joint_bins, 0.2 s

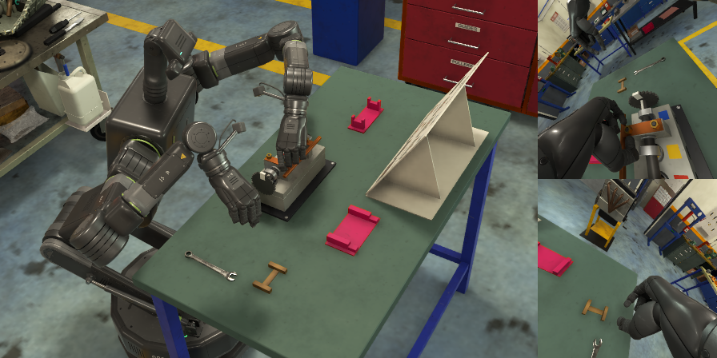R joints 155 72 -103 118 86 -105 68, 424 -368 1052, 0 0 -100, 87 -49 0, 10, tips 15 29 125, 15 65 126, 6 44 74, -10 40 66, -21 39 59. L joints 120 18 -86 92 117 -63 -16, 452 -82 974, 0 0 -100, 0 100 0, 12, tips 18 -28 107, 17 -67 107, 6 -43 71, -10 -40 62, -21 -39 56. Torso joints 152. Camera 797 -1372 2119, -22 71 -67, 97 23 -7

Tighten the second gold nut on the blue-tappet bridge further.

128 128 128 128 128 128 128 27 128 128 128 128 128 128 128 128 128 128 128 128 128 128 128 128 128 128 128 128 128 128 31 128 128 128 128 128 128 128 128 128 128 128 129 128 128 129 128
